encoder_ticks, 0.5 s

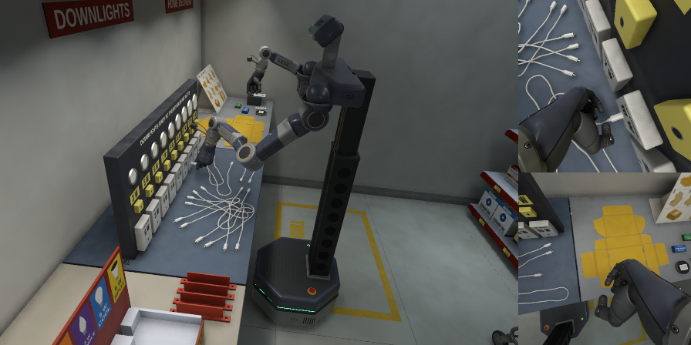R joints 92 88 -68 101 97 -100 54, 357 -387 302, -27 51 -82, 69 -49 -53, 10, tips 17 29 106, 18 65 108, 6 43 75, -10 41 66, -21 39 59. L joints 6 52 -65 66 26 -87 155, 589 13 56, 41 -47 -78, 2 -85 53, 11, tips 17 -29 106, 17 -66 108, 7 -45 70, -10 -41 62, -22 -40 55. Torso joints 643. Base. Camera 227 1400 850, 3 -86 -50, -99 -8 8
3099,3053,1278,3200,3154,915,2663,10,17,29,106,18,65,108,6,43,75,-10,41,66,-21,39,59,2113,2640,1313,2797,2348,1057,3807,11,17,-29,106,17,-66,108,7,-45,70,-10,-41,62,-22,-40,55,643,0,0,2048

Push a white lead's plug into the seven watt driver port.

3098,3053,1278,3199,3154,915,2662,9,18,30,106,17,65,108,6,43,74,-10,40,66,-21,39,59,2285,2594,1185,3017,2286,974,3707,11,17,-29,106,18,-65,108,7,-44,73,-10,-41,65,-21,-40,58,643,0,0,2048
